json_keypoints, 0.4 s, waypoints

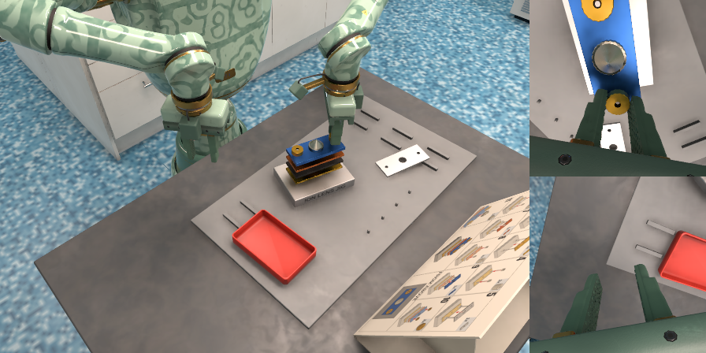R 447 -211 1051, 0 0 -100, 70 72 0, 36. L 519 60 1015, 1 1 -100, -85 53 0, 24. Base. Camera 1038 -434 1668, -57 35 -74, 54 84 -2
{"right": {"points": [447.4, -211.3, 1171.0, 427.9, -231.0, 1051.0, 466.7, -190.9, 1051.1]}, "left": {"points": [518.2, 58.7, 1135.1, 500.3, 71.4, 1015.1, 537.4, 48.2, 1015.1]}, "base": [0.0, 0.0, 0.000]}

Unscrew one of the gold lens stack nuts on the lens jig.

{"right": {"points": [447.5, -211.4, 1170.9, 428.1, -231.1, 1050.9, 466.9, -191.0, 1051.0]}, "left": {"points": [517.6, 59.1, 1135.6, 515.3, 89.4, 1015.8, 522.4, 31.1, 1015.3]}, "base": [0.1, -0.1, 0.000]}
